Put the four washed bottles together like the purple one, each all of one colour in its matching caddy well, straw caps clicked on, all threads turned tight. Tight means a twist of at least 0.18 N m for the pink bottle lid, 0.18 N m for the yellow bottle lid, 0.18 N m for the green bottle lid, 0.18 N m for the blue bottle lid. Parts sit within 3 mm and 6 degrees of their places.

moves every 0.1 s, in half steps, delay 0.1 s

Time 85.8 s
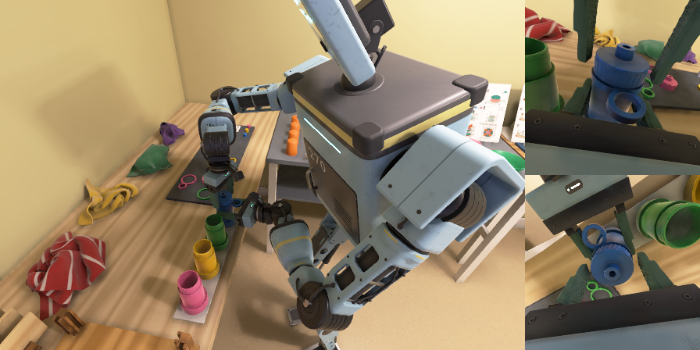C537 R465649415500600500470500405074e464594491 L465660416407517532532500595057e534644323

R500500500499392501500
R500500500500394500500
R500500500500392500500
R500500500500394500500e497484500
R501500501500392500500
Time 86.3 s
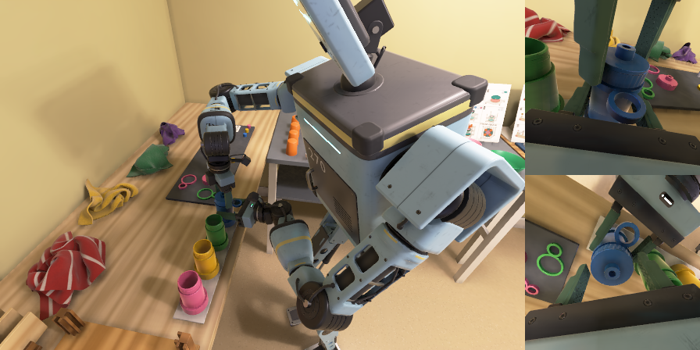C537 R466649415500600500559500419074e463592491 L465660416407517532532500595057e534645323

R500498500499392501500
R500502500500394500500
R500500500501394501500
R500500500499390501500e496484498
R500500500499392501500
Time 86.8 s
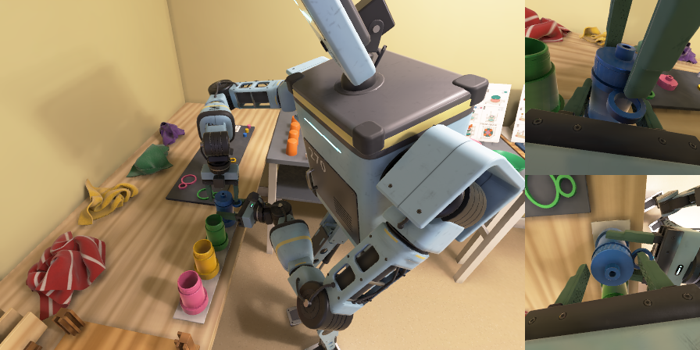C537 R466649415500600500600500509074e463589491 L464660416407517532532500595057e534644323

R499498501499394501500
R500498500500392500500
R500500500500396500500
R500500500499402501500e497486497
R500500500499422501500
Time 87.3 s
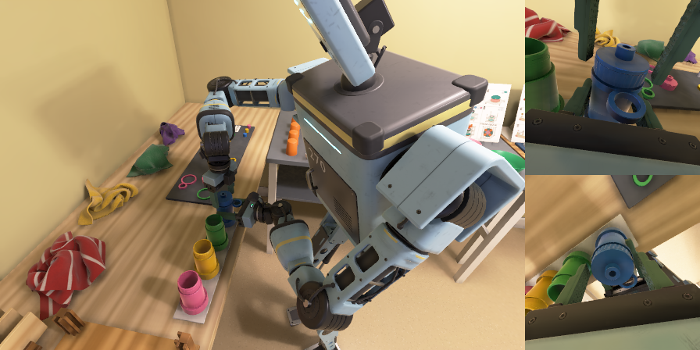C537 R466649415501600500535500594074e462585491 L465660416407517532532499595057e534645323

R500500500500446500500
R500500500500468500500
R500500500
hold
hold
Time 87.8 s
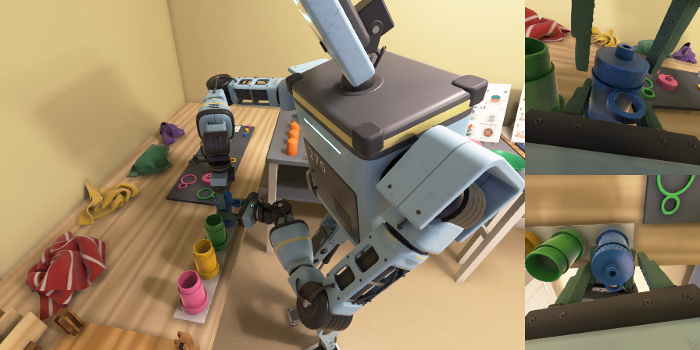C537 R465649415500600500500500600074e462584491 L465660416407517532532499595057e534645323

R500500500500500500480
hold
hold
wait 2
R500500500500500500492
R500500500500512500500
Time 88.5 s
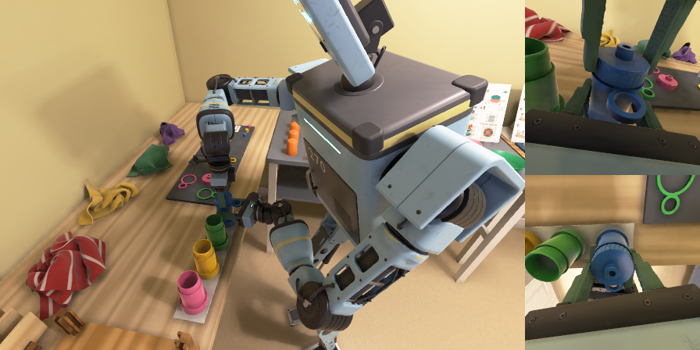C537 R466649415500600500500500600059e462584491 L464660416407517532532499595057e534645323

R500500500500536500500
R500500500500556500500
R500500500501568499500
R500500500501580499500e501504499
R500500500501596499500
